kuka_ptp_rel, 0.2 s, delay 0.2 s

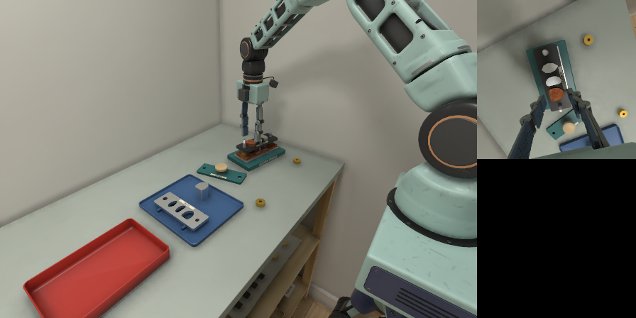R joints 25 48 2 78 -2 54 79, 571 -234 111, -1 0 -100, -98 18 1, 52. Torso joints 432. Base. Camera 98 471 514, 51 -68 -52, -80 -61 1

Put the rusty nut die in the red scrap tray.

PTP_REL {A1 0.03, A2 0.21, A3 -0.02, A4 0.07, A5 0.01, A6 -0.27, A7 -0.04}
